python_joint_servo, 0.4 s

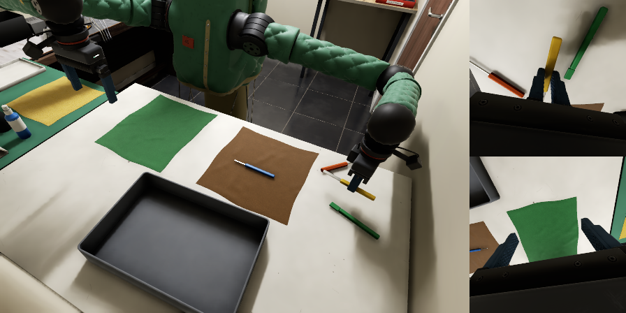R joints 109 23 -87 96 108 -98 75, 723 57 1028, 0 0 -100, 0 -100 0, 110. L joints -31 83 46 105 87 -105 86, 559 741 861, 0 0 -100, 97 -24 0, 13. Torso joints 444. Base. Camera 1094 621 1404, -64 -28 -72, -44 90 4
right.servo_j([1.896, 0.396, -1.516, 1.680, 1.886, -1.709, 1.315])
right.gripper.move(0.110)
left.servo_j([-0.546, 1.444, 0.804, 1.832, 1.520, -1.836, 1.501])
left.gripper.move(0.013)
torso.move(0.444)
base.move(0.000, 0.000, 0.000)

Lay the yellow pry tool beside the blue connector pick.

right.servo_j([1.896, 0.395, -1.516, 1.680, 1.886, -1.709, 1.316])
left.servo_j([-0.534, 1.564, 0.714, 1.973, 1.632, -1.737, 1.828])
left.gripper.move(0.000)
